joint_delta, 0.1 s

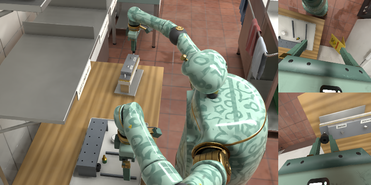R joints 101 72 -92 43 126 -113 14, 422 -696 188, 1 0 -100, 10 99 0, 29. L joints 158 53 -120 126 164 -108 98, 322 230 352, 0 1 -100, 0 100 1, 110. Torso joints 352. Base. Camera 233 870 1221, 7 -75 -66, -99 -11 2

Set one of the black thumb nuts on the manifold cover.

R484497501492498518486487 L499497501498500501500500 B500500500
